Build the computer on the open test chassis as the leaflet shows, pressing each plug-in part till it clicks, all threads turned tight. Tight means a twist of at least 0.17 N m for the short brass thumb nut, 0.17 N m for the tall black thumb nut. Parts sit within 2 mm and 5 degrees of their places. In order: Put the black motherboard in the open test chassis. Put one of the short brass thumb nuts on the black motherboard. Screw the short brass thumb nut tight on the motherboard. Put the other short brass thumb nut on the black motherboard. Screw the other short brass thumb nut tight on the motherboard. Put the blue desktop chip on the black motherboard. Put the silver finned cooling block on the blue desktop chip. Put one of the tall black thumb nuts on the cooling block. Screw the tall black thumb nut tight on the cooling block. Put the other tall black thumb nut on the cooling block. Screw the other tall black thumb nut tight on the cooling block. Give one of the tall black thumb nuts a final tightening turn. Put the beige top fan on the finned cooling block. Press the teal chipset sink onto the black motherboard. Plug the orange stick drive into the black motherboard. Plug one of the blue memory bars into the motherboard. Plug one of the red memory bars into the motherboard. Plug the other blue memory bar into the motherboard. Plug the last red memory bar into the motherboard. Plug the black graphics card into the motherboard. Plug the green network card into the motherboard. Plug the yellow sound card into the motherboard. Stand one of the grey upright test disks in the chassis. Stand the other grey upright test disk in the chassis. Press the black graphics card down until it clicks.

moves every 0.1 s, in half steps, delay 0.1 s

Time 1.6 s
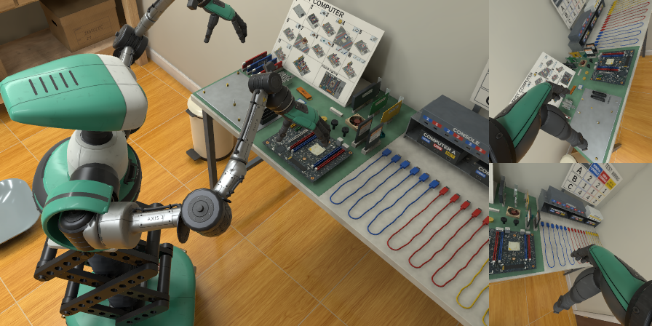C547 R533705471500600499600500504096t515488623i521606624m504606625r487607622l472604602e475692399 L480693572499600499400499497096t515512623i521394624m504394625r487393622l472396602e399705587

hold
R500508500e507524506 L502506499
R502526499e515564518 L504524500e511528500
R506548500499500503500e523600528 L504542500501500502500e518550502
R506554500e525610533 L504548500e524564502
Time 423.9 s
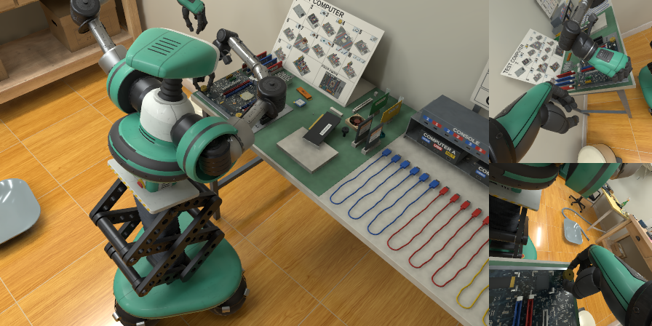C547 R456764599502600498400502503007t515532623i515565626m507543571r490541562l479539557e522719531 L448728646501600499406501534013t515467625i524439626m507439626r490459566l479461559e362684605

R504496499504614500500m500500497l500500498
R501496497504606500500t502512496i503482494m500500497r500500497l500500498e525406441
R499496498503598501500
R499496496503592501500i503481494m500500497r499501497l500501498e463376469
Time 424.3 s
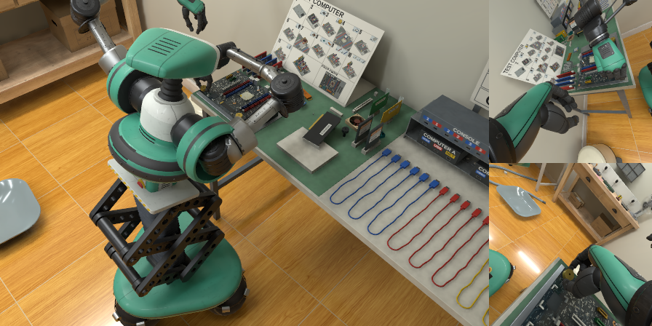C547 R457764599501600498435502576008t515532624i515564625m507543567r491540559l479539554e527702520 L448728646501600499406501534013t515467625i524439626m507439626r490459566l479461559e362683605

R497496497502588499500
R497496497502586499500t502514496i502482494m500500497l500501498
R497498497502586499500e437434502
R497498497502590499500t503514496i503483494m500501498r500501499l500501498e457482523
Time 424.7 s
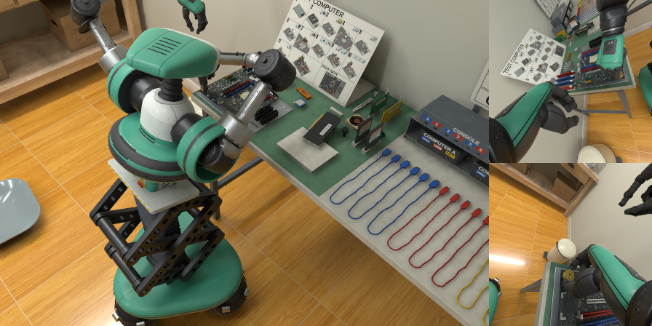C547 R457764599501600498483502599007t513532624i515564625m507543564r490541557l478541552e515682518 L448728646501600499406501534013t515467625i524439626m507439626r490459566l479461559e362683605

R497498497502604499500e472526549
R497498497502616499500e476562571
R497498499502620499500e467590587
R497498499499622498500e448586584
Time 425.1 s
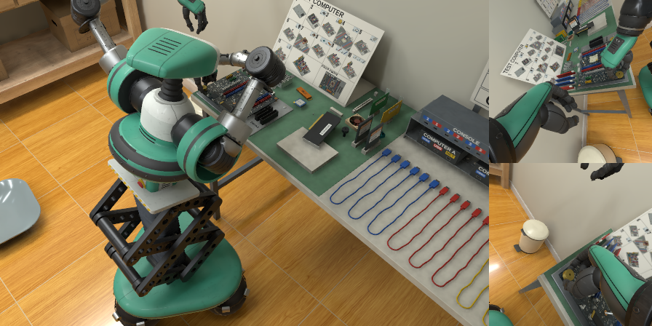C547 R456764599500600499557500582008t514532624i516564625m507544563r490542556l478541551e510692530 L448728646501600499406501534013t515467625i524439626m507439626r490459566l479461559e363684605

R500498500499622498500
R500498500499602498500t502508498i501490497
R499496498499556498500t500502500i500499500
R501494497499506498500t500499500i500501500
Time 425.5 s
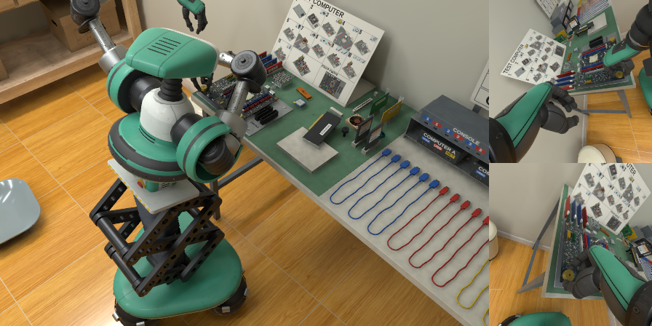C547 R456764599501600499596500529009t514531624i515565625m507544563r490542556l478541551e498700540 L448728646501600499406501534013t515467625i524439626m507439626r490459566l479461559e362683605

R501486497499466498500i500502500
R499480498500436500500t500499500i500502500
R497480499500412500500t500498500i500502500e564482461
R499486496500398500500t500495500i500504500m500499503r500499502l500499501e582492450
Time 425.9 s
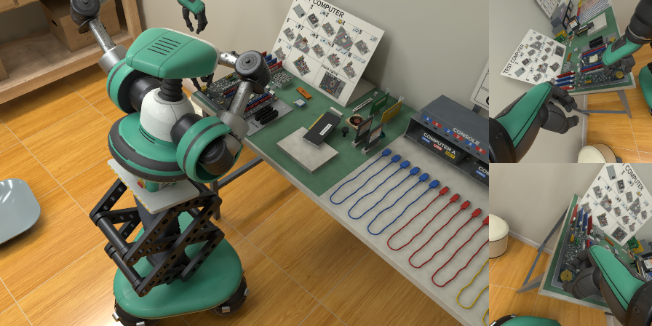C547 R456761599501600499577500564012t514529624i515567625m507544563r490542556l478541551e506698536 L448728646501600499406501534013t515467625i524439626m507439626r490459566l479461559e362683605

R501492497500394500500t501495500i500503500m500500506r500497503l500499503e587506446
R504498499501392502500t501496500m499499507r500499506l501498506e587524446
R504500499499392503500m499500506l500500504
R504498499498392501500m499500505r500499503l500500502
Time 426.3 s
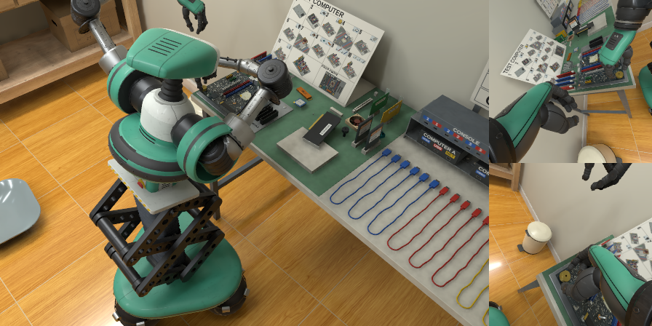C547 R456760599502600498511502599018t515524624i515571625m506543570r490540562l478540556e523702525 L448728646501600499406501534013t515467625i524439626m507439626r490459566l479461559e362684605

R504500500500394500500m500500502r500500502l500500502e553554465
R505500502501398502500m500500502r500500502
R503500503499400503500t500499500r500500502
R503502501497400503500r500500502l501500502
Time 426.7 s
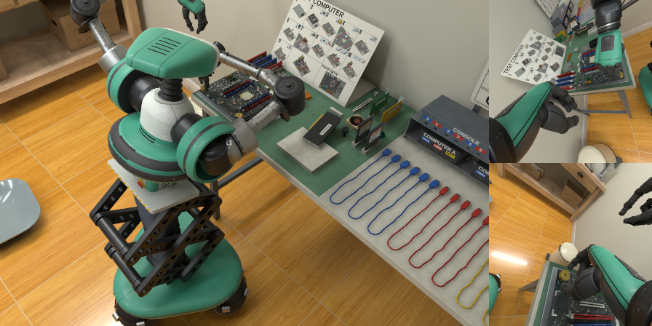C547 R457760599503600499442503581019t515523624i515571625m506543573r490540564l478540558e531713521 L448728646501600499406501534013t515467625i524439626m507439626r490459566l479461559e362683605

R503502503497398503500
R501500504499394503500
R499500503499392503500m500500501e450534555
R497502499499392503500e437490560
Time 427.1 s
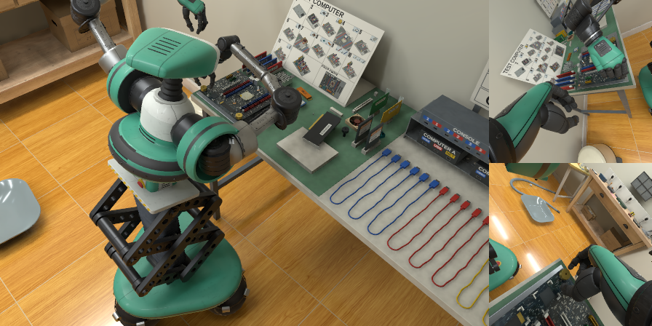C547 R457760599501600499401501511019t515523624i515571625m506543574r490540566l479540559e525725529 L448728646501600499406501534013t515467625i524439626m507439626r490459566l479461559e362683605

R496508500498394501500e426460558
R494512500500400500500t501502500i500497500e417466557
R493516498500426500500t501505500i500495500e433492542
R497516499500458500500e460504524
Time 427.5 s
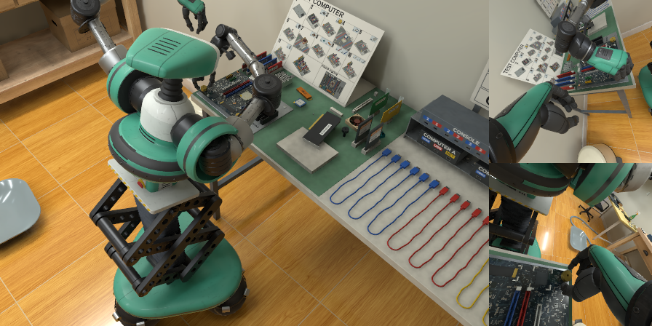C547 R456762599501600499412500453015t515526624i516568626m506543574r490540566l479540559e510720539 L448728646501600499406501534013t515467625i524439626m507439626r490459566l479461559e362683605

R502510499499482498500t500504500i500495500
Rt500504500i500495500
Ri500497500
Rt500499500
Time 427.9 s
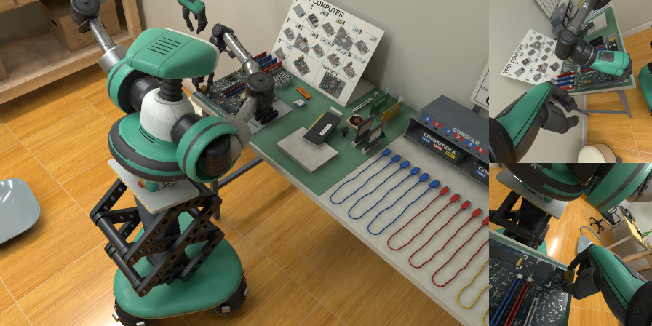C547 R456763599501600499414500448011t515529624i515565626m506543574r490540566l479540559e508721541 L448728646501600499406501534013t515467625i524439626m507439626r490459566l479461559e362683605

R500500500500508500500t500504499i501493498m500500499
R504500500502548499500t501510497i502487496m500500497r500500497l500500498
R507500502502592499500t501516495i502483494e586492444
R509498501502616499500i502483494m500500497r500500497l501500497
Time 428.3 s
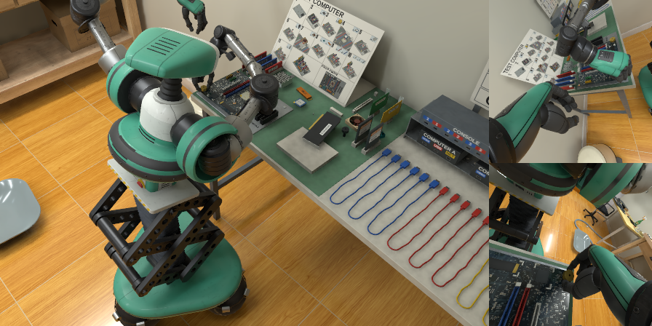C547 R456764599502600499403502478008t515531624i516564625m506543572r490540564l479540558e516720535 L448728646501600499406501534013t515467625i524439626m507439626r490459566l479461559e362683605

R506496500502620499500i502482494m500500497r500500497e579452425
R504496499503614501500m500500497l501501498
R504496499503608501500m500500497r500500497l500500498e527406441
R502496499503600501500m500500497r500500497l500500498
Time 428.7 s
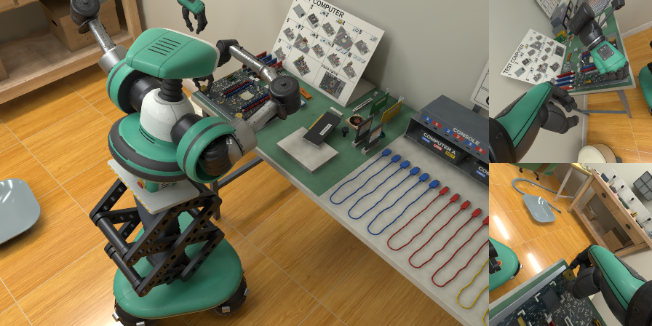C547 R456764599502600498416503555007t515532623i515564625m506543568r490540561l479540555e528708522 L448728646501600499406501534013t515467625i524439626m507439626r490459566l479461559e362684605

R499496498504592499500
R499496496502588499500m500500497r500501497l500501498
R499496496502586499500
R499498496502586499500e424418497
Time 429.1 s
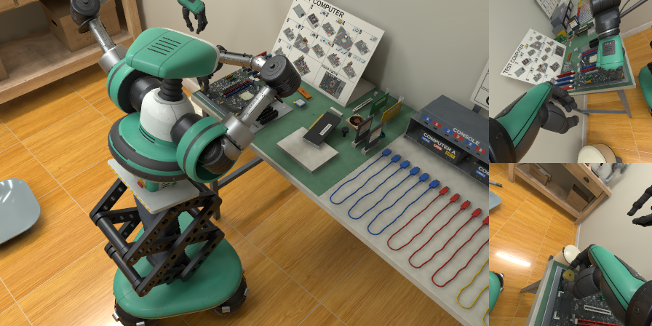C547 R456764599501600498465502594007t514532623i515564625m506543565r490541557l479541552e518684517 L448728646501600499406501534013t515467625i524439626m507439626r490459566l479461559e362683605

R499498496502590499500t504513496m500501498r500501499l500501499e453472516
R499498496502602499500e478526545
R499498496502614499500e484564570
R497498499502620499500m500501499r499501499l500500499e475592586
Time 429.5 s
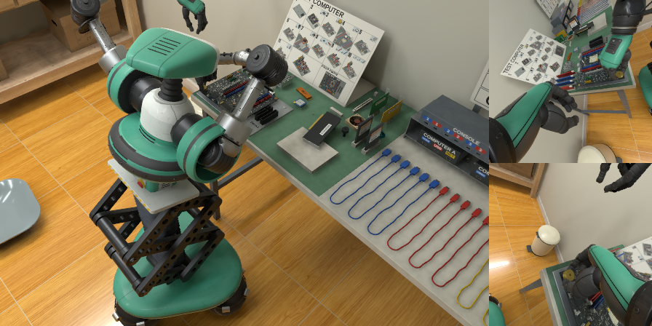C547 R456764599501600499534501594008t515532623i515564625m506544563r490541557l478542552e511686525 L448728646501600499406501534013t515467625i524439626m507439626r490459566l479461559e362683605

R497498497499616498500e462604587
R497498497499588498500
R499498496499558498500
R499498496499544498500
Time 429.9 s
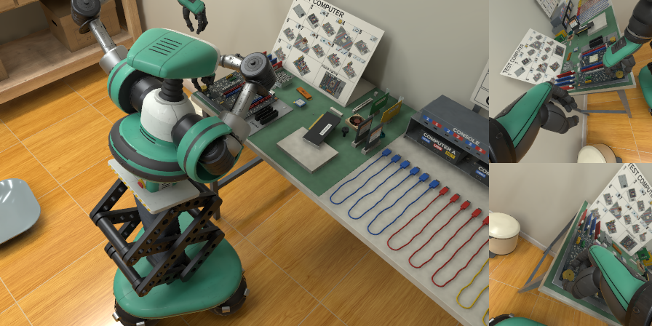C547 R456764599501600499583500556008t516531623i515564625m506545562r490542556l478542551e504700537 L448728646501600499406501534013t515467625i524439626m507439626r490459566l479461559e363684605

R499498498499540498500t501513496r500501500
R499498498499540498500
R499498498500536500500t500509497i502487496e470498511
R499498498500522500500t501503499i501496499r500499500
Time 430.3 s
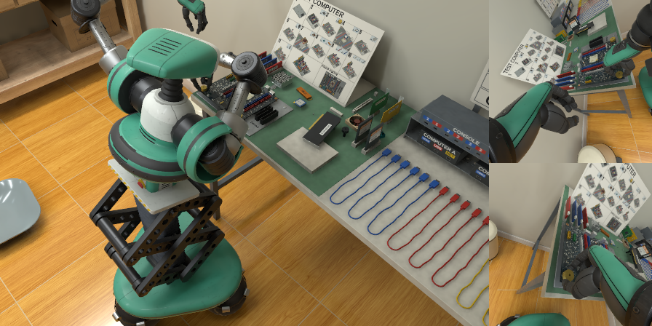C547 R456764599501600499595499531009t515531623i515564625m506545562r490543556l478542551e498701540 L448728646501600499406501534013t515467625i524439626m507439626r490459566l479461559e362684605

R499494498500500500500t501500500i500501500
R499488498500468500500t501499500i499502500
R499480498500442500500t501498500i500502500
R499480498500416500500t500498500i500502500e562480462
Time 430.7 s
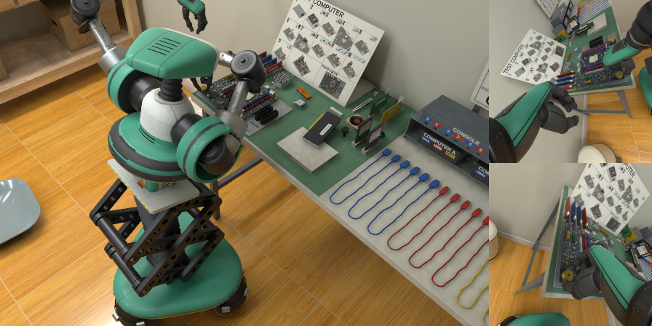C547 R456762599501600499588499548012t516529624i515567626m506545562r490542556l478542551e502699538 L448728646501600499406501534013t515467625i524439626m507439626r490459566l479461559e362683605

R499484496500400500500t500495500i501504500m500500502r500500502l500499501e578488451
R500492496500394500500t499495501i500504500m500499507r500500504l500499503e585506449
R503496497498392501500m500498507r500501505l501498504e587520446
R504498500498392501500m500499508r500499506l501500504
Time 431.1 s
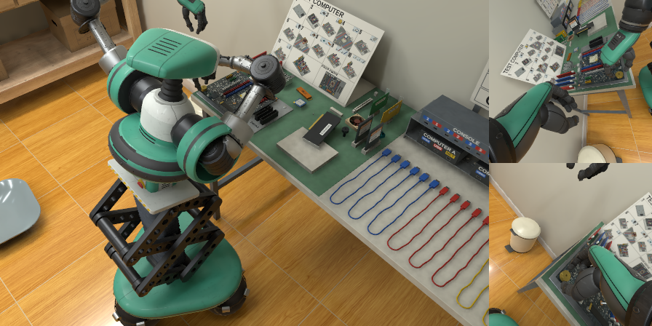C547 R456760599502600498534501594019t516524624i515571626m506544568r490542560l478540553e518699528 L448728646501600499406501534013t515467625i524439626m507439626r490459566l479461559e362683605

R504500500501392502500m500500502r500500504l501500502
R504500500501394502500t500499500i500499500m500500502l500500502
R504500500499398503500m500500502r500500502
R505500502499400503500l500500502
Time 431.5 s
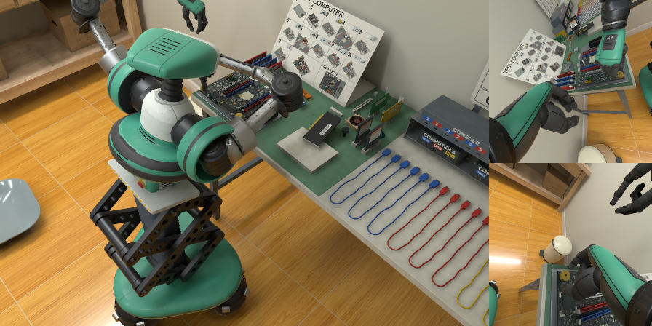C547 R456760599502600498460502592019t515523625i515571626m506543572r490541564l478540556e530710521 L448728646501600499406501534013t515467625i524439626m507439626r490459566l479461559e362684605

R503500503499400503500m500500502e507564508
R503502503499398503500r500499501l500500502
R501500504499396503500m500500501r500499501
R501502502498392501500e452544554
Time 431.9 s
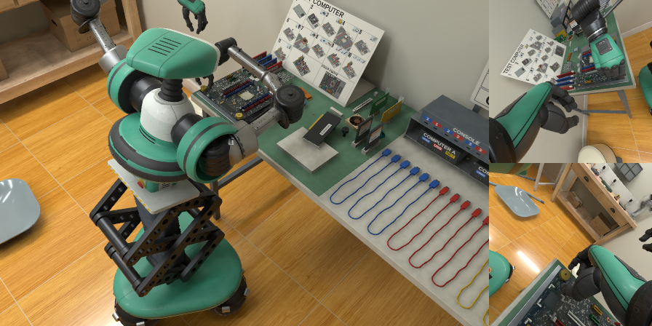C547 R457760599502600499410502543019t515523625i515571626m507543574r490540565l478540559e528723525 L448728646501600499406501534013t515467625i524439626m507439626r490459566l479461559e362684605

R498502501498390501500e437500560
R496506500498392501500l501499501e426462560
R494510500498398501500t500502500i500497500e417464557
R494516500498422501500t500505500i500494500e427488545
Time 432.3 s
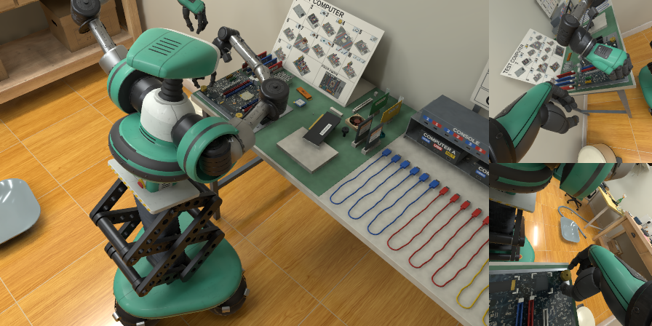C547 R456761599501600499408500462018t515524625i515569626m507543574r490540566l479539560e514720537 L448728646501600499406501534013t515467625i524439626m507439626r490459566l479461559e362684605

R497518499500452500500t500505500i500494500
R501512497500478500500t499505500i500494500
Rt499505500i500493500
R500500500t500505500i500498499
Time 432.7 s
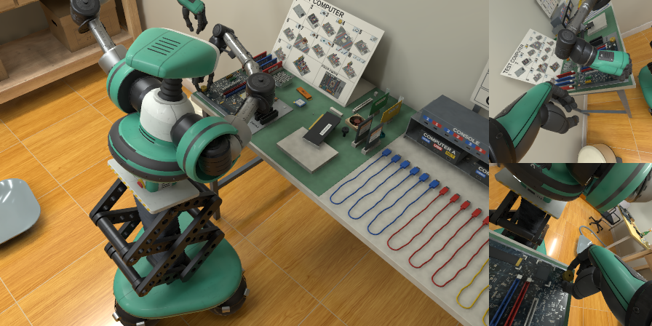C547 R456763599500600499414500449011t515528625i515565627m507543574r490540566l479539560e508721541 L448728646501600499406501534013t515467625i524439626m507439626r490459566l479461559e362683605

Rt501505499i501493498
R501500502499504498500t501511497i502486496m500500497r500500498l500500498
R503500501501538497500t501517494i503480493r500500497l501500497
R507500502501584497500m500500497e579490449
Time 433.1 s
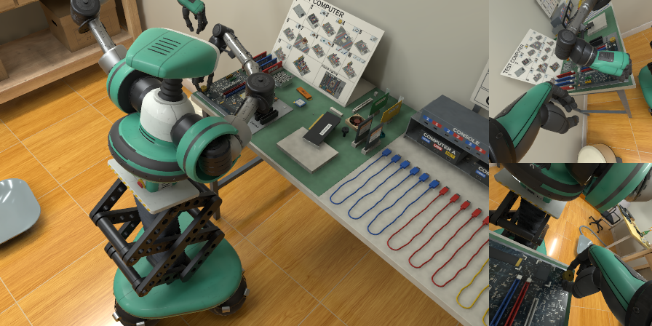C547 R456763599502600498410501457009t515530624i515564626m507543572r490540564l479539558e511721539 L448728646501600499406501534013t515467625i524439626m507439626r490459566l479461559e362683605

R509498501502612499500m500500497r500500497l501501497
R508498499502620499500m500500497r500500497e586460423
R506496498504616500500t503513496m500500497l500500498e564438427
R504496499504610500500m500500497r500500497l500500498
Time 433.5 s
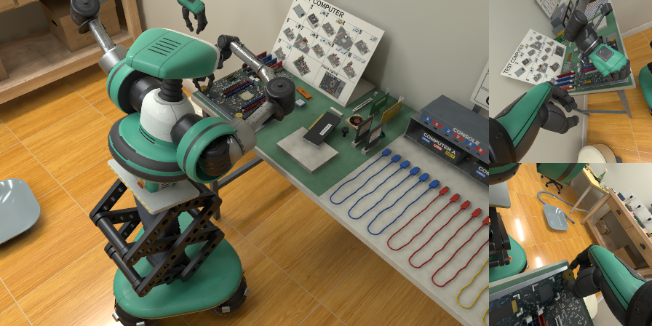C547 R456764599502600498406503534007t514532624i515565626m507544568r490540561l479540555e527713525 L448728646501600499406501534013t515467625i524439626m507439626r490459566l479461559e362684605

R501496497503602501500e505392451
R499496498503594501500i503481494m500500497r500501497l500501498
R499496496503588501500
R496496495502586499500i503481494m500500497l500501498e421380483
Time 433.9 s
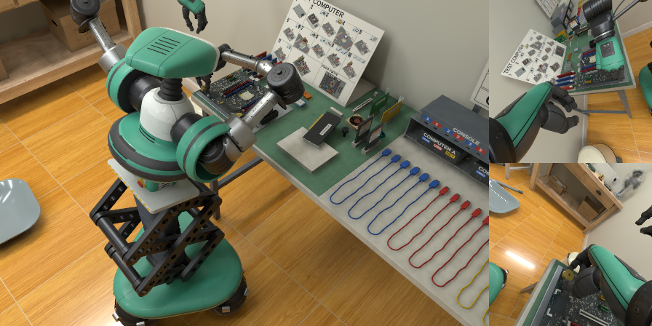C547 R456764599501600499449502586008t514531624i515564626m507544565r490541558l479540553e523691518 L448728646501600499406501534013t515467625i524439626m507439626r490459566l479461559e362683605

R496498495502586499500m500501498r500501499e419408494
R499498496502588499500e447464513
R499498496500600500500e474516540
R497498497500612500500t504513496r499501499l500501499e482558567
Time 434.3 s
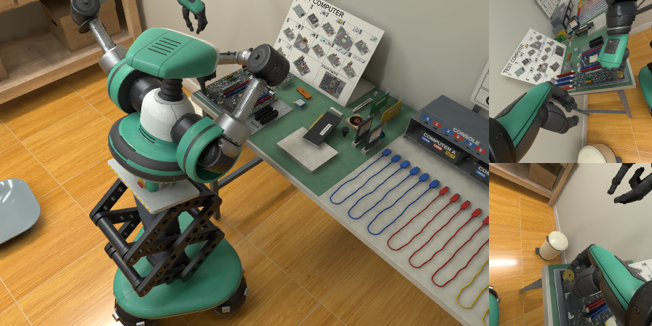C547 R456764599501600498510502599008t514532624i515564626m507544563r490541557l478541551e512682521 L448728646501600499406501534013t515467625i524439626m507439626r490459566l479461559e362683605

R497498497502620499500e476586584
R497498499501622497500e463602589
R499498498499622498500e436582580
R499500498499616498500t502511497i503485495r500501500e419538556
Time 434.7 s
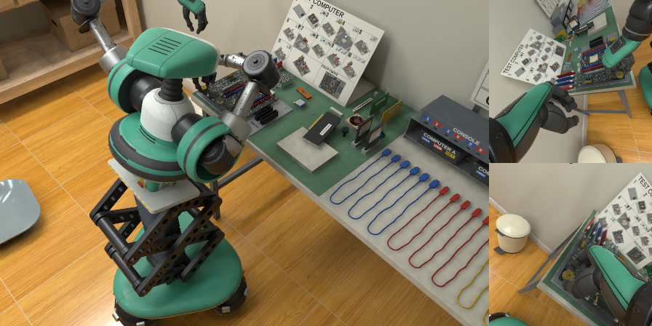C547 R456764599500600499581500559008t515531624i515563626m507545563r490542556l478542551e505700537 L448728646501600499406501534013t515467625i524439626m507439626r490459566l479461559e362683605

R499498498499576498500t501505499i501495499
R499496498499528498500t500501500i500501500r500499500
R499490498500480500500t500499500i499502500r500499500
R499482498500448500500t500499500i499502500
